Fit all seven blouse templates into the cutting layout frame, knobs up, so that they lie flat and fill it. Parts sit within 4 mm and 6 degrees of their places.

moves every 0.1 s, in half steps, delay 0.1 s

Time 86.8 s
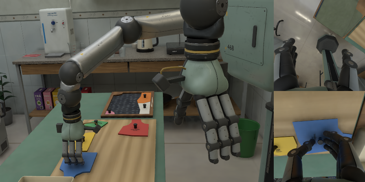C519 R445635464501600499492499400020t500481645i523518647m500518647r477518647e493530511 L529564369499600499461500592126t500576645i523426647m500426647r477426647e593478335

Rt500506498i500497499m500497499r500497499
hold
Rt500499501i500500501m500500501r500500501
Ri500498501r500499501
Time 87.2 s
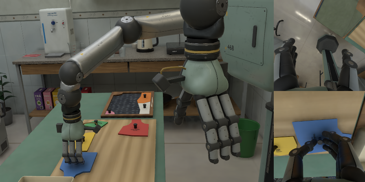C519 R445635464501600499492499400016t500484644i523516647m500518647r477516647e493530511 L529564369499600499461500592126t500576645i523426647m500426647r477426647e593478335

Rt500498501i500499501
Rt500503499i500498499m500498499
Rt500506498i500498499m500496499r500498499
Rt500502500i500497500m500496500r500497500
Rt500499501i500500501m500499500r500499500
Rt500502500i500499500m500498499r500498500
Rt500504498i500499499m500497498
R500494503t500505498i500497499m500496499r500497499
R502486501
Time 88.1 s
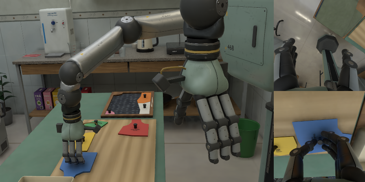C519 R445635464501600499492499400014t500486644i523512646m500517647r477513646e493530511 L529564369499600499461500592126t500576645i523426647m500426647r477426647e593478335

R502472501
R503458502
R503454502m500495498
R503466502t500503499
